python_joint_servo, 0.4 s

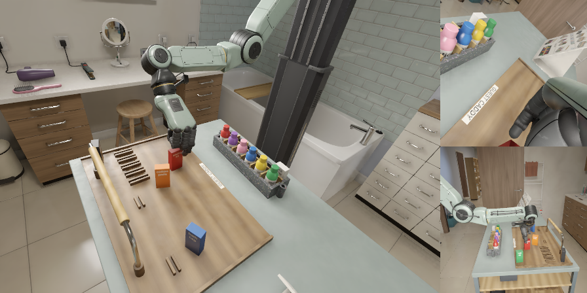R joints 4 31 62 37 -91 -94, 661 85 89, 8 0 -100, 0 100 0, 18, tips 19 30 149, 20 82 150, 8 53 90, -14 48 79. Torso joints 834. Base. Camera 966 550 527, -57 -55 -61, -75 65 12
arm.servo_j([0.064, 0.543, 1.078, 0.650, -1.591, -1.640])
arm.gripper.move(0.018)
arm.move_thumb(0.019, 0.030, 0.149)
arm.move_index(0.020, 0.082, 0.150)
arm.move_middle(0.008, 0.053, 0.090)
arm.move_ring(-0.014, 0.048, 0.079)
torso.move(0.834)
base.move(0.000, 0.000, 0.000)

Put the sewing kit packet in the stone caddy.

arm.servo_j([0.064, 0.542, 1.081, 0.650, -1.592, -1.640])
arm.gripper.move(0.010)
arm.move_thumb(0.019, 0.036, 0.149)
arm.move_index(0.020, 0.077, 0.150)
arm.move_middle(0.008, 0.053, 0.089)
arm.move_ring(-0.014, 0.049, 0.079)
